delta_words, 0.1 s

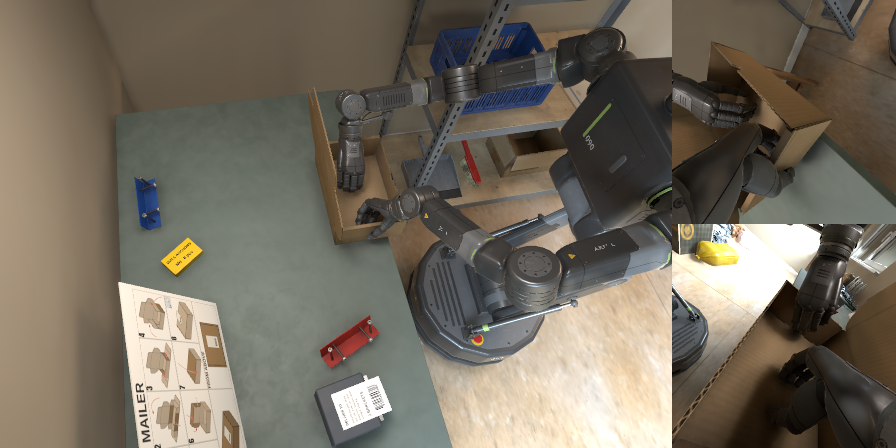R 154 1143 744, 0 100 -1, 13 -1 -99, 38, tips 14 21 123, 21 73 125, 4 74 125, -13 75 122, -28 77 109. L 192 1123 562, -41 82 -41, 18 -36 -91, 20, tips 17 -39 123, 22 -76 126, 4 -71 125, -14 -61 119, -25 -49 107. Base. Camera 1960, 8 88 46, 100 -9 0

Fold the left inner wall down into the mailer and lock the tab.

R right 2 down 11 away 2 tipaway 0 close 1t501502500i500501500m500500500r500500500l500501499 L down 1 tipaway 1 ccw 1 close 15t500482492i500503500m500504498r502509496l503506497 B500500500
